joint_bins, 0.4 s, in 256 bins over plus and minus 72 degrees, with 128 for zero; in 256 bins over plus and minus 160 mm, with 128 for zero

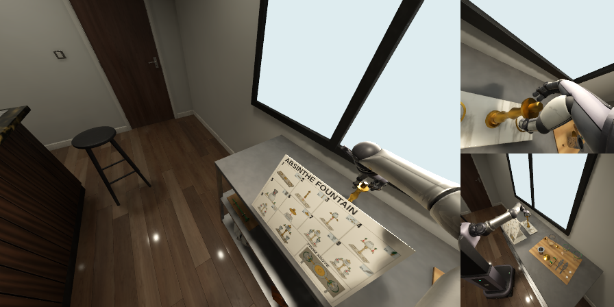R joints 122 64 44 74 71 84 -78, 495 -516 207, 0 0 -100, -6 -100 0, 48, tips 13 9 104, 20 69 105, 5 69 105, -8 34 54. Torso joints 828. Base. Head 0 41. Camera 135 -3 690, 76 0 -66, 0 -100 0

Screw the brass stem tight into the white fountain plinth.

142 154 128 139 130 93 47 146 128 128 128 128 128 128 128 128 128 128 128 129 128 128 128 128 128 128
